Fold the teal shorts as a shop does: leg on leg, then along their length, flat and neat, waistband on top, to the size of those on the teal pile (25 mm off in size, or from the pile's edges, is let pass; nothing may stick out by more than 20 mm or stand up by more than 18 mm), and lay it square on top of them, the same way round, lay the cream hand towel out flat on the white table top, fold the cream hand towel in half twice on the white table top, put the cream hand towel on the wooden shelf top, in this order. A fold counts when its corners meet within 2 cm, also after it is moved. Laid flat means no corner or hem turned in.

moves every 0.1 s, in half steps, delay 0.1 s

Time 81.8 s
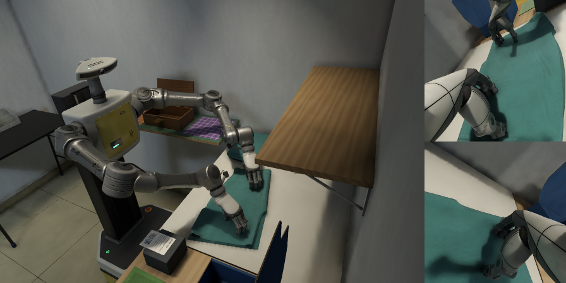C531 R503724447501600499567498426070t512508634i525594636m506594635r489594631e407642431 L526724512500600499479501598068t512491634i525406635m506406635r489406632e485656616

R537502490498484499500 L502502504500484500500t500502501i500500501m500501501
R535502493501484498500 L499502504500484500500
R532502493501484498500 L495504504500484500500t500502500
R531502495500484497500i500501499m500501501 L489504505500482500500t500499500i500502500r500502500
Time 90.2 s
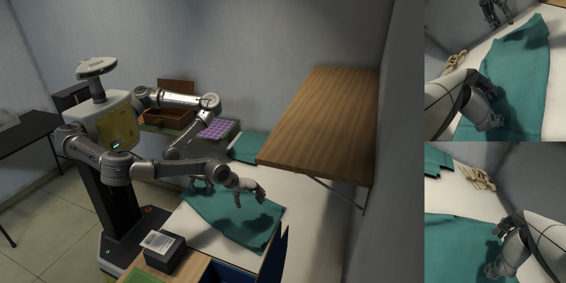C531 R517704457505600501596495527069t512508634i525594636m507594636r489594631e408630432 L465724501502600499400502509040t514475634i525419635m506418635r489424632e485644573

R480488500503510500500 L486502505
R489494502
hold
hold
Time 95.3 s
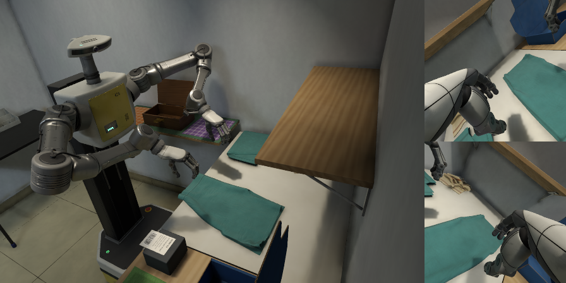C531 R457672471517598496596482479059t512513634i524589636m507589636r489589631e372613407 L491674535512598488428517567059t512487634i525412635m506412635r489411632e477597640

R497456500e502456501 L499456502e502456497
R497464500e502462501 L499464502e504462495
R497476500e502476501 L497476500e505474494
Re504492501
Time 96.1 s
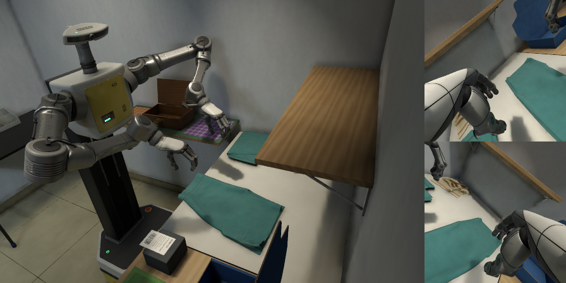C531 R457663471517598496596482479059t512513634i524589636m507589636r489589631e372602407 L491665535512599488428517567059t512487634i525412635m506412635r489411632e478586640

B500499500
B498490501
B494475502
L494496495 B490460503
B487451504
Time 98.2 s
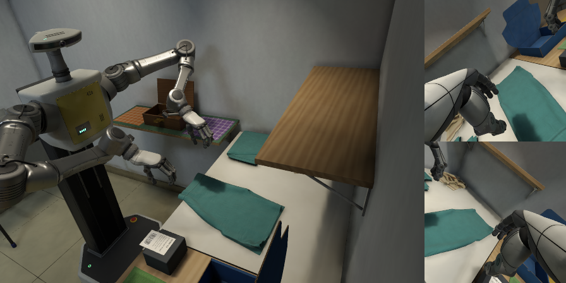C531 R438663451518598497596482481060t512513634i524589636m507589636r489589631e355603385 L471666515513598488426518565059t512487634i525412635m506412635r489411632e456587620

R505536541498492489500 L493532520493494490500
R504546550498490486500 L492540524491494489500
R502550556497490483500e524572522 L491546526489494487500
R500552559498490482500e523574526 L486550527489494487500
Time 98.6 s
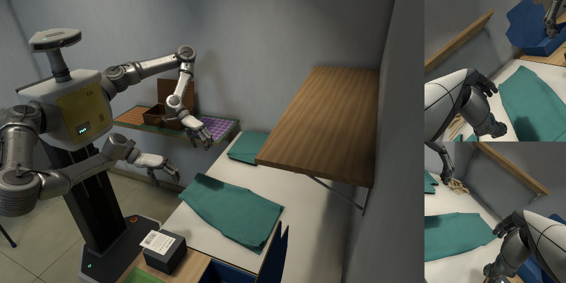C531 R440671459526597496596474487069t512509634i524594636m507594636r489594631e359614388 L470672519521596483426527561068t512491634i525407635m506407635r489406632e455595623

R501552557500490483500e519572528 L484550526491494489500
R499554556499490484500 L482550524491494489500
R497554555498490486500 L482550522491494489500e495552504
R495554555501492486500 L478550521491496489500e493552503
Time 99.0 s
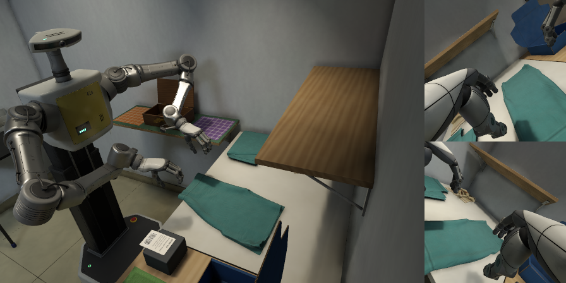C531 R441682472538593497592462494069t512508634i524594636m507594636r489594631e363630394 L468683524530593477426538556069t512491634i525407635m506407635r489406632e453608627

R493554554501492486500 L476550520493498490500e492552501
R492554556501492486500 L475552521493498490500e488556499
R490554555499492487500 L475554521493496490500e488556499
R487554555501492488500 L473554520493496490500e487558498
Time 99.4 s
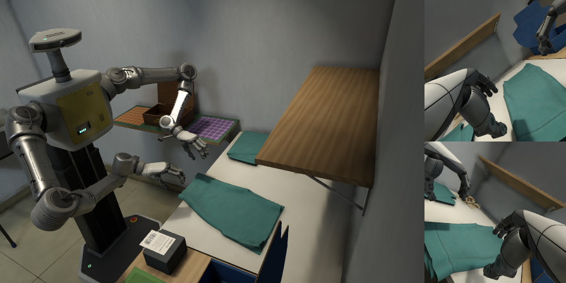C531 R440694484547588499588453500069t512508634i524594636m507594636r489594631e365645402 L464694528538588473428547551069t512491634i525407635m506407635r489406632e451619628

R486552554501492488500 L472554519494498491500e487554498
R487548549501494488500 L472548519494498491500e486550495
R487542542501494491500 L474542516496498492500
R488532531502496494500 L480532510496500495500
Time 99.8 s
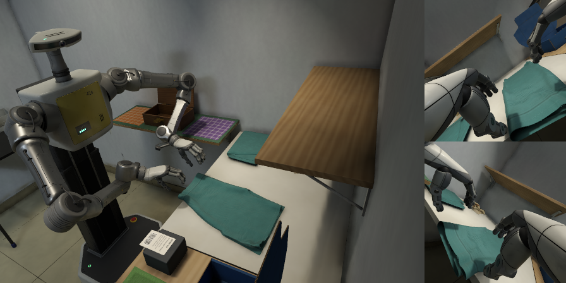C531 R438705495555584502584445504069t512508634i524594636m507594636r489594631e365657411 L459705533545584469431555547069t512491634i525407635m506407635r489406632e448631628

R490520520501496496500 L485522507
R496510509 L490510503
hold
hold
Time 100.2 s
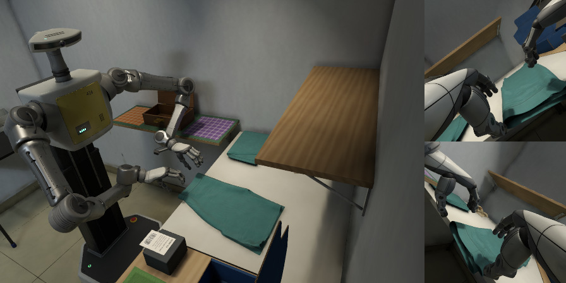C531 R437710501557582504581442507069t512508634i524594636m507594636r489594631e364662415 L456710534547582468432557546069t512491634i525407635m506407635r489406632e446636628

L498498499501500498500
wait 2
R497498500
hold
R496498499
R497498498
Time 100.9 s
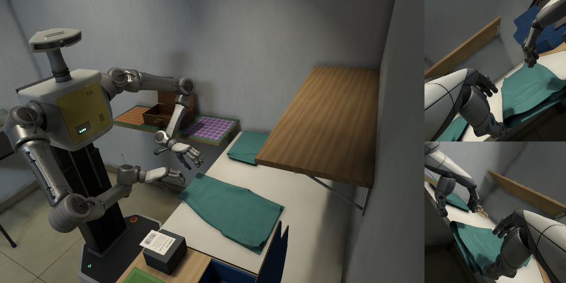C531 R437710501557582504582443506069t512508634i524594636m507594636r489594631e364662415 L456710534548582468432557546069t512491634i525407635m506407635r489406632e446636627

hold
hold
R500502493t499496500i500504500m500503500r500504500 L497502498t500503500i500497500m500497501r500497500
R502504487t499493500i500507500m500507500r500507500 L496506495t499505500i500495500m500495501r500495500
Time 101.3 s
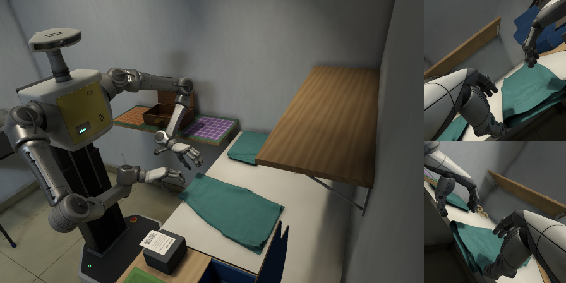C531 R437710500557582504582443506069t512508634i524594636m507594636r489594631e364662415 L456710534548582468432557546069t512492634i525407635m506407635r489406632e446636627

R507506480r500507500 L497512493m500495500
R511510478e503488490 L499518492
R515514476e504488491 L501522488
R518516478e502492494 L504526488
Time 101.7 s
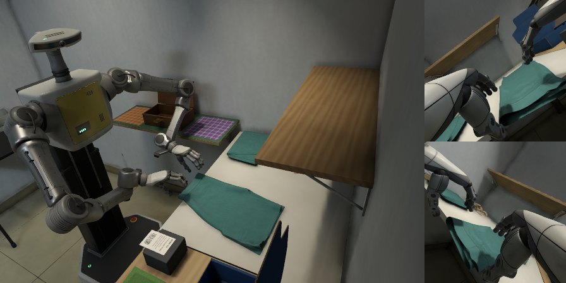C531 R439713496557582504582443506083t511502634i525600636m507601636r489602631e363660413 L456714533548582468432557546078t511496634i525402635m506401635r489401632e446638626

R520516482e501496498 L505528489
R519516487e505498504 L507528490
R519516491e507500507 L509526491
R517514497e509502509 L510522493
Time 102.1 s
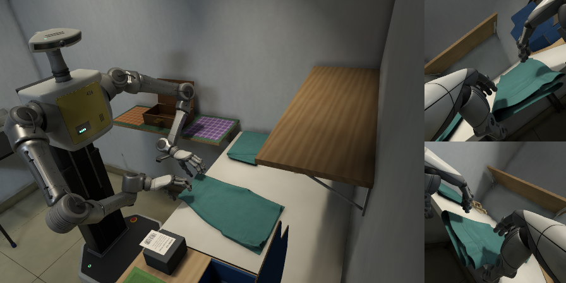C531 R444717493557582504582443506083t511501634i525600636m507601636r489602631e364659413 L458720531548582468432557546078t511496634i525402635m506401635r489401632e446642623

R513512499 L507516493
R509508501 L506512495
R505502504
R503498507
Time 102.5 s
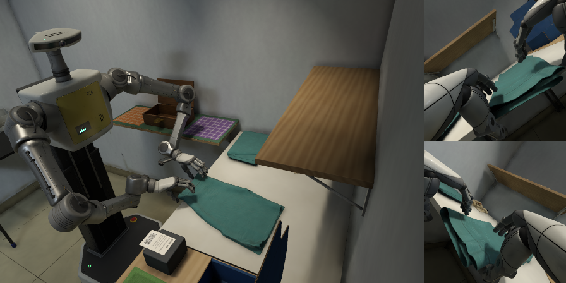C531 R447719493557582504582443506083t511501634i525600636m507601636r489602631e365660414 L460724530548582468432557546079t511496634i525402635m506401635r489401632e446645620

R501498508
R501498508
R503498507
R503498507
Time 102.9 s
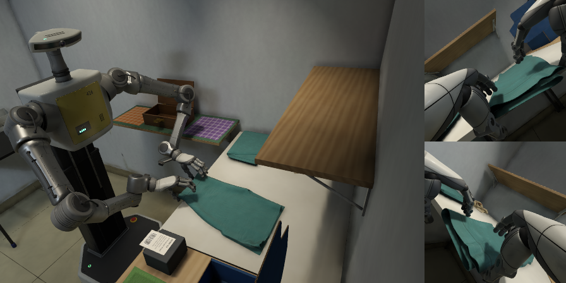C531 R448719495557582504582443506083t510501634i525600636m507601636r489602631e366661416 L460724530548582468432557546079t511496634i525402635m506401635r489401632e446645620

R501498508
R501498508
R503498507
R503498507
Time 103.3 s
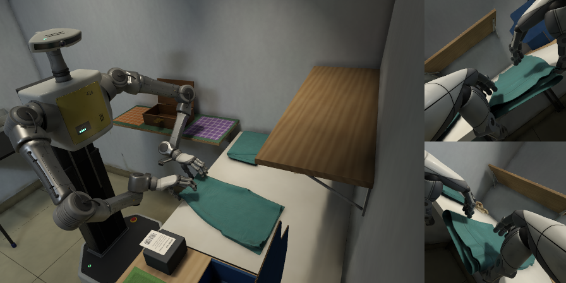C531 R449719496557582504582443506083t510501634i525600636m507601636r489602631e367662417 L460724530548582468432557546079t511496634i525402635m506401635r489401632e446645620

R501498508
R501498508
hold
hold
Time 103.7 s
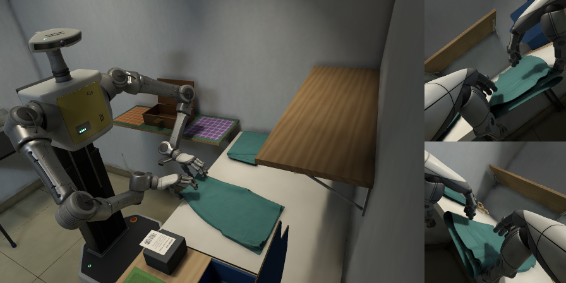C531 R450719498557582504582443506083t510501634i525600636m507601636r489602631e368662419 L460724530548582468432557546079t511496634i525402635m506401635r489401632e446645620

hold
R495498494e504494495 L500502497
R489498487e498492489 L504504495
R487498481e492492484 L509506491
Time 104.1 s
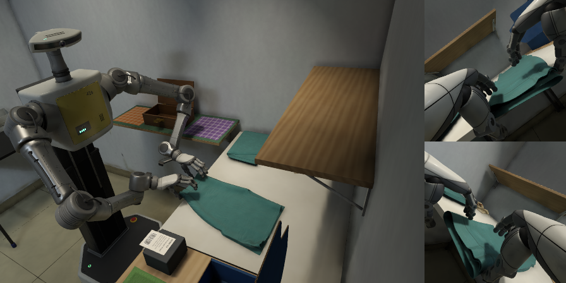C531 R449719497557582504582443506083t510501634i525600636m507601636r489602631e368662418 L460725529548582468432557546079t511496634i525402635m506401635r489401632e446645620

R484498478e487494483 L511508491
R483500486 L509508494
R482504497 L506504495
R475510507 L502502497
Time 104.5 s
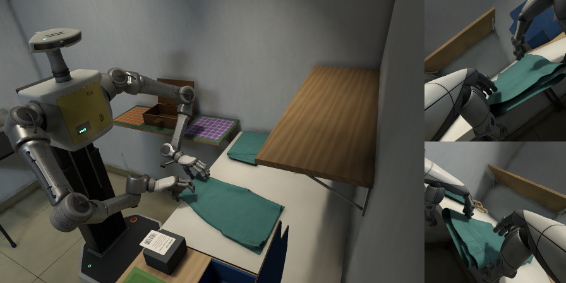C531 R446719494557582504582443506083t510501634i525600636m507601636r489602631e365661415 L463727528548582468432557546079t511496634i525402635m506401635r489401632e446646619

R469514515 L501502498
R473518517e493516513 L501500498
R482520514e498514513
R494524515e502516518 L501498496
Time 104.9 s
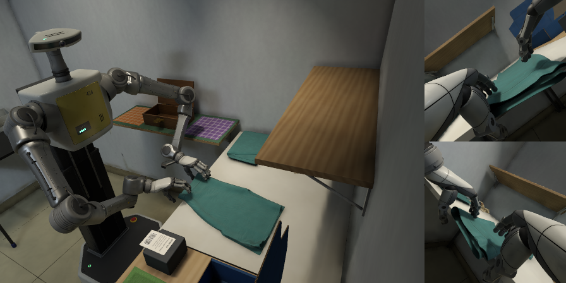C531 R441723497557582504582442506083t510501634i525600636m507601636r489602631e363664417 L464727527548582468432557546079t511496634i525402635m506401635r489401632e446646618

R504524518e505516524 L501498496
R511522523e510514527 L502498497
R512518524e513514529 L501498498
R515514521e514510525 L500498497
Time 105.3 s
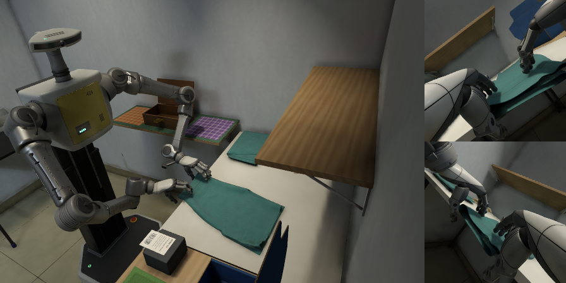C531 R443728501557582504582443506083t510501634i525600636m507601636r489602631e364668421 L464727527548582468432557546079t511496634i525402635m506401635r489401632e447646618

R517508514 L502498497
R521504508 L504498495
R524502500 L502498497
R521500498
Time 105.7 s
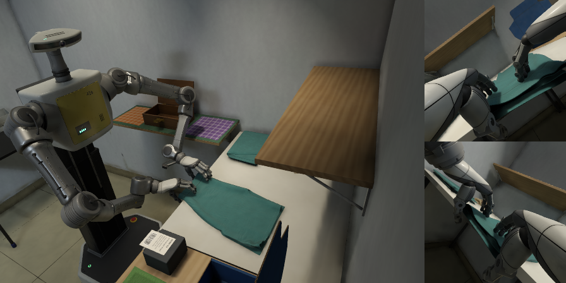C531 R447731504557582504582443506083t510501634i525601636m507601636r489602631e366669426 L465727526548582468432557546079t511496634i525402635m506401635r489401632e447646617

R514500501 L501498498
hold
R500498500
hold
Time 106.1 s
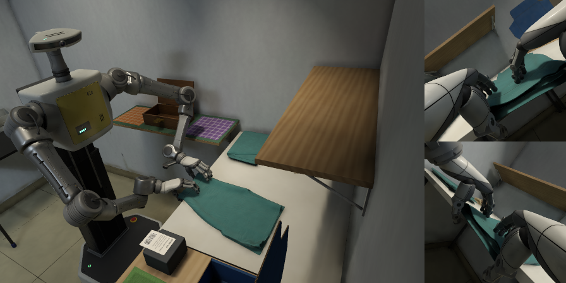C531 R450731504557582504582443506083t510501634i525601636m507601636r489602631e368669427 L466727526548582468432557546079t511496634i525402635m506401635r489401632e447646617

hold
R497496498i500499500m500499500r500498500 L496496499t500499500i500503500m500502500r500501500e505496494
R497494498t501503500i500496500m500495500r500495500 L494494501t501496500i500506500m500505500r500504500
R497494498 L496494502i500506500
R494494498t501503500i500496500m500495500r500495500 L495496504t501496500i500506500m500505500r500504500
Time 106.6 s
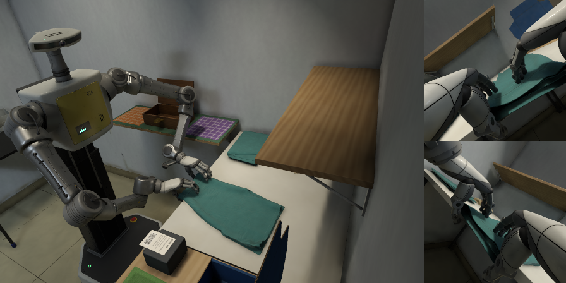C531 R450730504557582504582443506079t511503634i524598636m507598636r489599631e368669427 L465727526548582468432557546073t511494634i525406635m506404635r489404632e448645617

R494492498t501503500i500496500m500495500r500495500 L495496504t501496500i500506500m500505500r500504500
R496492499t501503500i500496500m500495500r500495500 L495496504t501496500i500506500m500505500r500504500
R497492498t501504500i500496500m500495500r500495500 L496494502t501496500i500505500m500505500r500504500
R497494498t501504500i500495500m500495500r500495500 L496494502t501496500i500505500m500505500r500505500
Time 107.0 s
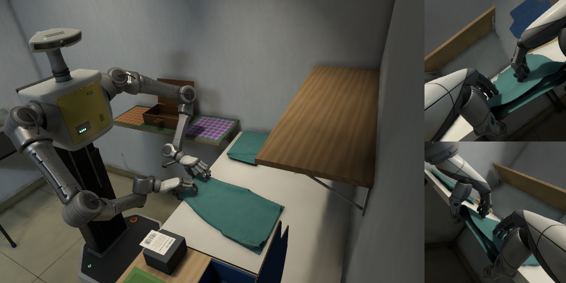C531 R449729504557582504582443506070t511506634i524594636m507592636r489593631e367668426 L465726527548582468432557546062t512489634i525413635m506410635r489408632e447645617

R494494498t501504500m500495500r500495500 L496494502t501496500i500505500m500505500r500505500
R494494498t501504500i500495500m500495500r500495500e505494496 L495496504t501496500i500505500m500505500r500505500
R495492496t501504500i500495500m500495500r500495500 L495496504t501496500i500505500m500505500r500505500
R497492498t501504500i500495500m500494500r500495500 L496494502t501496500i500505500m500505500r500505500
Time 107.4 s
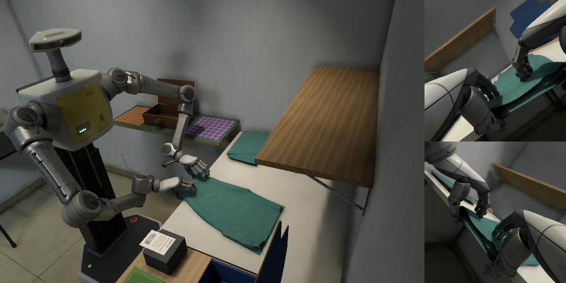C531 R449728503557582504582442506060t512511634i524588636m507586636r489586631e368668425 L464726528548582468432557546051t513485634i525419635m506416635r489414632e447645618

R496494499t501505500i500495500m500494500r500495500 L496494502t501496500i500504500m500505500r500506500
R494494498t501505500i500495500m500494500r500495500 Lt501496500i500505500m500505500r500506500
R495494496t501505500i500495500m500494500r500495500 L494496501t501496500i500504500m500505500r500506500
R497492498t501504500i500495500m500494500r500495500 L494494501t501496500i500504500m500505500r500506500
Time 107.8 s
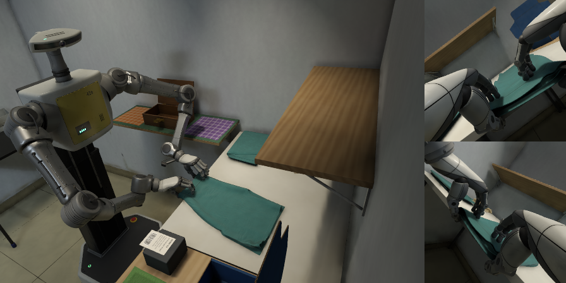C531 R448727503557582504582443506047t513517634i524582636m507579636r489580631e368667425 L464725528548582468432557546040t514480634i525425635m506422635r489421632e447644619

R496492499t501504500i500495500m500494500r500495500 L496494502t501496500i500505500m500505500r500506500
R496494499t501504500i500495500m500494500r500495500 L496494502t501496500m500505500r500506500
R496494499t501505500i500495500m500494500r500495500 L495496504t501496500i500505500m500505500r500506500
R494492498t501505500i500495500m500494499r500495500 L495496504t501496500i500505500m500505500r500506500
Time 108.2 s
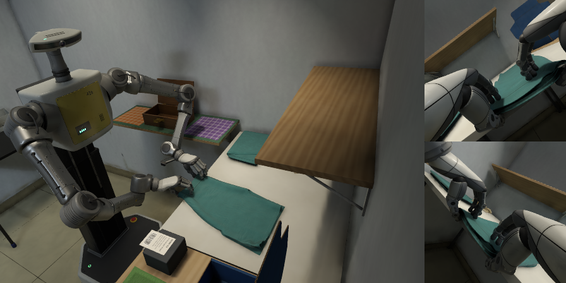C531 R448726503557582504582443506036t514521634i524576636m507571636r489574631e367667424 L463724529548582468432557546030t514475634i525430635m506428635r489429632e447644620

R494492498t501505500i500494500m500494499r500495500 L496494502t501496500i500505500m500505500r500506500
R497494498t501504500i500494500m500494500r500495500 L496494502t501496500i500505500m500505500r500506500
R497494498t501504500i500494500m500495500r500495500 L496496502t501496500i500505500m500505500r500506499
R496492499t501504500i500494500m500495500r500495500 L495496504t501496500i500505500m500505500r500506499
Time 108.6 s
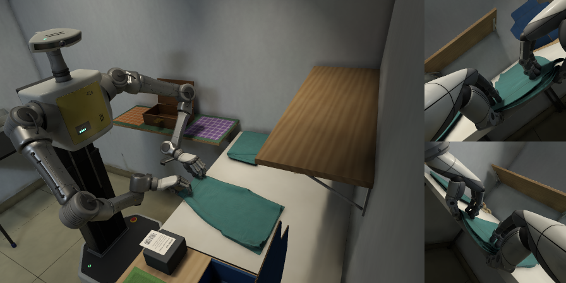C531 R447725502557582504582443506024t515527634i524568636m507564636r489568631e367666423 L463723530548582468432557546020t515471634i525436635m506434636r489436632e447643620

R494492498t501505500i500494500m500494500r500495500 L495494504t501496500i500505500m500506500r500506500
R495494496t501505500i500494500m500495500r500495500 Lt501496501i500505500m500506500
R495494496t501505501i500494500m500494500r500495500 L496496499t501496501i500506500m500506500r499505500
R497494498t501505500i500494499m500494499r500495500 Lt501495500i500506499m500506499r499506500
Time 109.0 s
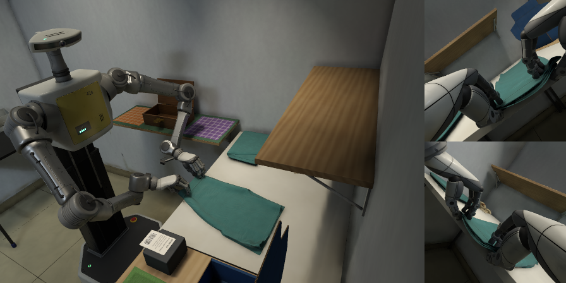C531 R447724502557582504582443506012t515532634i524562636m507559636r489562631e367666422 L462723530548582468432557546009t516467635i525442636m506440636r489443632e447643621

Rt501506500i500493499m500493499r500495500 Lt501493499i500506498m500506499
Rt501507499i500494499r500494500 Lt501492499m500506499
Rt501507500i500494500r500494500 Li499504499m500506499
Rt501504499m499497498 Lt501489497i498505499m500504498
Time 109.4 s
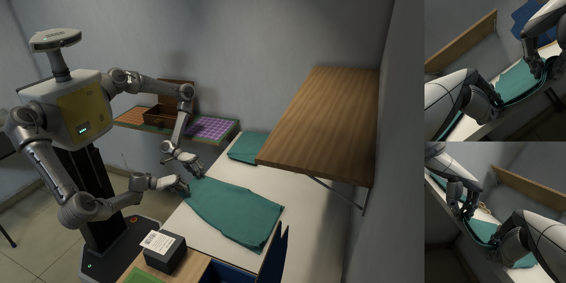C531 R447723502557582504582443506005t516534635i525557636m507555637r489555632e367666422 L462723530548582468432557546003t516464635i526445635m506444637r488448632e447643621

R496498499t502519494i498490496m499492496 Lt503473490i495514495m499509495
Rt504534486i495482492m498487494 Lt505460481i493522490m499514492
Rt506544478i494477488m498484492 Lt506458478i493525487m499515491
Rt506543478m498483491 Lt506459479m499514492
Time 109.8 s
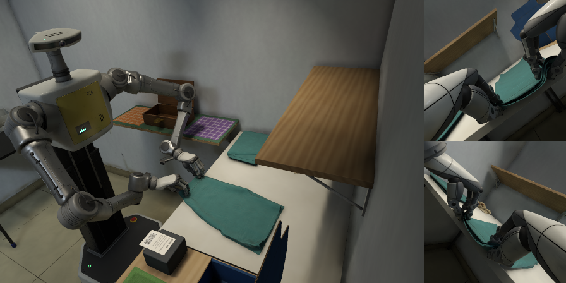C531 R446723502557582504582442506002t516537635i527554636m506556637r489552632e367666422 L462723530548582468432557546000t517461635i525446636m507445636r488448632e447643621

Rt506542479 Lt506458479m498515492
Rt506542479 Lt506459478
Rt506542479i494476488 Lt506459479
Rt506542479 Lt506459479
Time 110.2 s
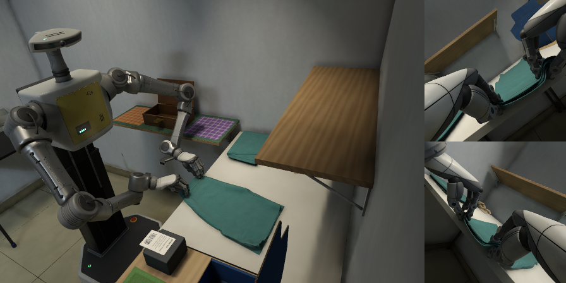C531 R446723502557582504581442506001t516538635i525554636m508556638r489552632e367666422 L462723530548582468432557546000t517460634i526445636m510445636r488448632e447643621

Rt506542479 Lt506459479
R500494497502500501500t506543479 L500494500t506459479m496516492
R502486497t506543478 L501486498500500503500t506459479
R506476495504500505500t506543478e513480489 L505476496504500505500t506459478e513476499
R507464493504500508500t506543478e517470483 L507466493505500506500t505460478m500516491e517466500
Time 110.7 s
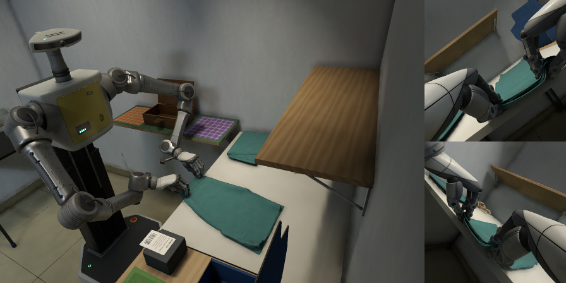C531 R447722502557582505582443506001t516538635i525554636m508556638r489552632e367665421 L462722530547582468432557546000t517459634i526444636m505445637r488448632e447642622

R513456489506500509500t506543478e517466480 L511456491506500509500t505460478e518458503
R517452487506500512500t506543478e516460477 L517450490508500513500t505460479e516450504
R519448484508500513500t506543478e518456476 L519446487509500514500t505460479e519446501
R522446484509500514500t506543478e519452474 L522446484509500514500t505460479e518444498
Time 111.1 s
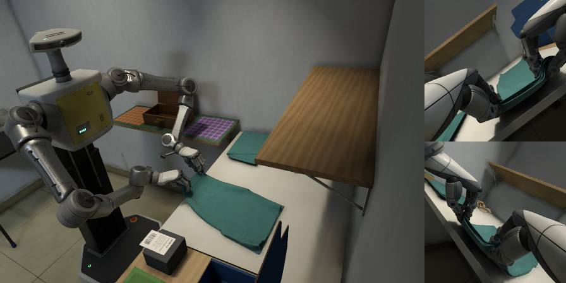C531 R450714500551586508586449504001t516538635i525554636m508556638r489552632e370659417 L465714528541587472428550548000t517458634i526444636m505446637r488448632e450633622

R523450482509500514500t506543478e520450475 L524448483509500514500t505460478e518444496
R524450483509500514500t506543478e521448478 L524450483509500514500t505460478e517444493
R524452480508500513500t506543478e520446480 L526452481508500513500t505460479e517446490
R526452481508500513500t506543478 L527452483509500511500t505460479e517446487
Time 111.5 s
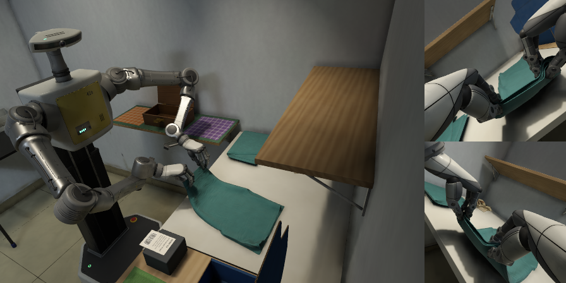C531 R455704497541590514591458500001t516538635i525554636m508556638r489552632e374648412 L470704525531593478423538551000t517458634i526444636m505446637r488448632e454622622

R527452480508500513500t506543478 L528452481509500511500t505460479e515448486
R528454478508500513500t506543478 L530452479508500513500t505460479e513448485
R531456478508500513500t506543478 L532454479508500513500t505460479e513448482
R532458476508500513500t506543478 L532458479509500511500t505460479e514448478
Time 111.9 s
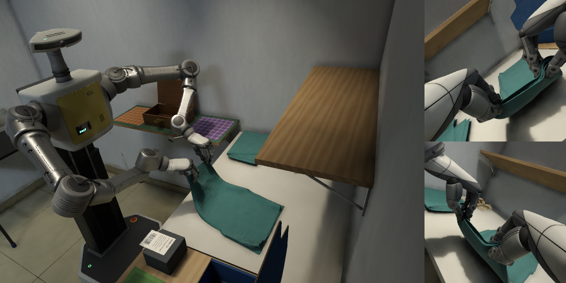C531 R461694493532593520595467498001t516538635i525554636m508556638r489552632e378636408 L476694521522596484420527553000t517458634i526444636m505446637r488448632e457610619

R533460475506500512500t506543478 L534462477509500511500t505460479e514452473
R534462473507500510500t506543478 L535464476509500511500t505460479e514454471
R533466475507500510500t506543478 L532466476507500510500t505460479e512456469
R531470478506500509500t506543478 L531468478506500509500t505460478
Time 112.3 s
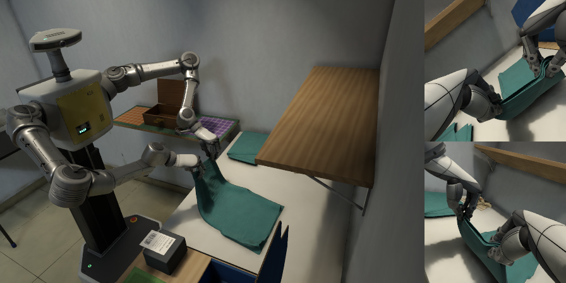C531 R468687489524594525597476496001t516538635i525554636m508556638r489552632e381625406 L484687517513599490418516555000t517458634i526444636m505446637r488448632e460600615

R524478480504500508500t506543478 L524476483505500506500t505460478
R518482486504500505500t506543478 L518482488504500505500t505460479
R510490490t506543478 L510490493t505460479
Rt506543478 Lt505460479
